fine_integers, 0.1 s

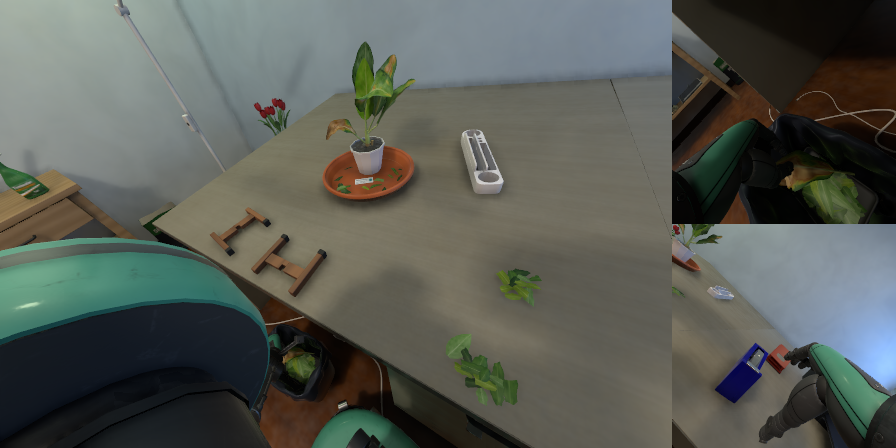R 409 -452 879, 52 16 -84, 74 40 54, 96, tips 15 -12 123, 21 106 124, 4 106 125, -13 107 122, -28 104 102. L 143 524 281, 3 2 -100, -21 -98 -3, 0, tips 15 -41 124, 16 -64 125, 7 -45 63, -10 -43 56, -22 -42 51. Base. Head 43 31. Camera 197 61 1148, 43 58 -69, 65 -73 -21
40920,-45156,87873,14191,22942,6037,9600,1496,-1206,12306,2111,10565,12424,397,10633,12532,-1253,10669,12162,-2814,10436,10222,14281,52444,28120,-31014,3314,-463,0,1540,-4135,12374,1552,-6420,12482,662,-4529,6299,-1034,-4284,5590,-2186,-4159,5105,0,0,0,7519,5485

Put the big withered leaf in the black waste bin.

40918,-45156,87864,14193,22942,6038,9600,1492,-1200,12307,2112,10562,12425,393,10631,12533,-1256,10666,12164,-2816,10434,10224,14277,52452,28120,-31012,3315,-461,1020,1540,-2982,12377,1553,-7171,12485,662,-4479,6649,-1034,-4184,5740,-2186,-4109,5305,-13,8,0,7517,5484
